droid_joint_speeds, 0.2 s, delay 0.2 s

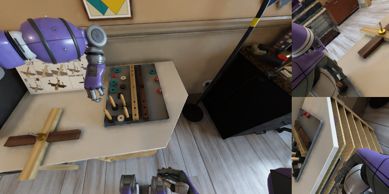R joints -32 38 -18 133 -146 4 -97, 172 -54 17, 23 96 -15, 70 -27 -66, 5, tips 15 37 124, 21 56 125, 4 56 125, -13 57 121. L joints 122 40 -100 84 114 -107 -138, 460 219 133, 0 1 -100, 100 -5 0, 38, tips 15 -20 124, 24 -73 125, 6 -73 125, -10 -40 66. Torso joints 331. Base. Head 2 54. Camera 186 1 501, 58 2 -81, 3 -100 0

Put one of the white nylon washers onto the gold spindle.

[0.02, 0.03, 0.01, -0.01, 0.03, -0.01, 0.02, 0.95, 0.000, 0.000, 0.000, 0.000, 0.000, 0.000, 0.000, 0.000, 0.000, 0.000, 0.000, 0.000, 0.00, -0.04, 0.00, -0.04, 0.00, -0.01, 0.00, 0.60, 0.000, 0.000, 0.000, 0.000, 0.000, 0.000, 0.000, 0.000, 0.000, 0.000, 0.000, 0.000, 0.000, -0.003, 0.005, 0.01, 0.00, 0.00]
